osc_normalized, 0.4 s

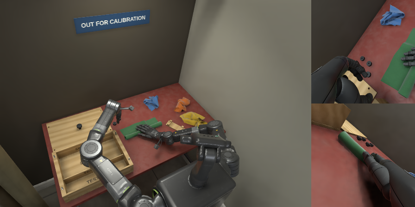R 554 -89 813, 34 19 -92, 85 36 39, 31, tips 56 103 75, 27 145 96, 4 154 102, -17 145 97, -40 123 85. L 640 79 1022, -8 4 -100, -90 42 8, 36, tips 15 -21 124, 24 -73 125, 6 -72 125, -10 -40 66, -21 -39 60. Base. Camera -194 369 2026, 60 -40 -69, -49 -87 9

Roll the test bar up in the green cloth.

[0.075, 0.003, -0.009, 0.000, 0.000, 0.000, 0.36, 0.000, 0.000, 0.000, 0.000, 0.000, 0.000, 0.000, 0.000, 0.000, 0.000, 0.000, 0.000, 0.000, 0.000, 0.000, 0.000, 0.000, 0.000, 0.000, 0.000, 0.000, 0.25, 0.000, 0.000, 0.000, 0.000, 0.000, 0.000, 0.000, 0.000, 0.000, 0.000, 0.000, 0.000, 0.000, 0.000, 0.000, 0.000, 0.000, 0.000]
